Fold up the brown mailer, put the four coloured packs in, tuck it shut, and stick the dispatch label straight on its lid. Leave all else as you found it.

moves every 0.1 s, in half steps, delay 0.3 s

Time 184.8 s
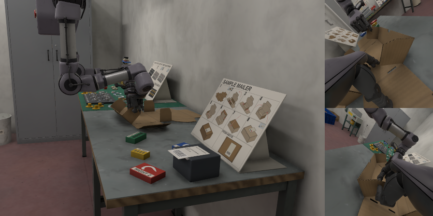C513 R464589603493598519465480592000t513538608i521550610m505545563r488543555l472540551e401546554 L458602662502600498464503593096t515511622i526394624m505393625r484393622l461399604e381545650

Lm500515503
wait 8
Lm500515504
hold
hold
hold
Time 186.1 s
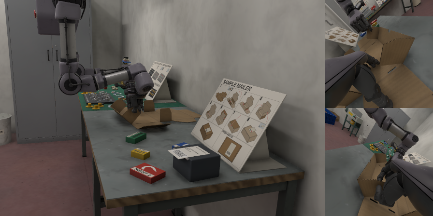C513 R464589603493598519465480592000t515537609i521550610m505545563r488543555l472540551e401546554 L458602662502600498464503593096t515511622i526394624m505393625r484393622l461399604e381545650

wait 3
Lm500515502
R496502497t506515493i499483484
Rt502504498i500494496 L491524505507496507500
R496496497t500499500i500500501 L493522507507494507500
R498484500i500501500 L494520509505492505500t502497501
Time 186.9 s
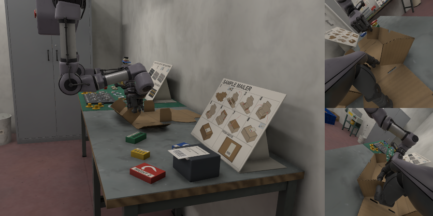C513 R464589603493598519465480591000t515537609i521550610m505545563r488543555l472540551e401546554 L458602662503600497464504593096t515511622i526394624m505394626r484393622l461399604e381545650

R500472500t500500499 L496516510
R506456503500500498500t500499499i500501499 L496506510504494503500
R519446509503500494500t500497500i500503500 L491496507502496502500
R557456525506502489500t500493500i501509500m500499504r500499503l500499503 L472494498502496498500
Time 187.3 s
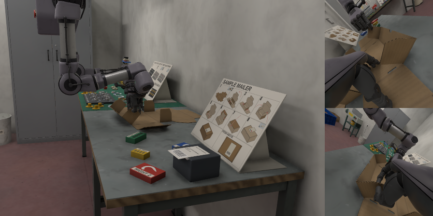C513 R464588602493598519465479591000t515535609i521551611m505545563r488543555l472540551e401546553 L458602662502600498463503593096t515511622i526394624m505394625r484393622l461399604e381545650

R591476537507502483500t500491500i501512499m500499506r500499505l500499504 L460496485503498496500t499502500m500505500
R609488542507502481500t500490500i501512499m500500506r500499505l500499504 L466502484503500496500t498504500m500491499
R610496544507502481500t500490501i501511500m500500506r500499505l500499505 L481508491504500499500m500487498
R614504545507502479500t500492500i501508500m500500505r500499505 L492512497m500488498
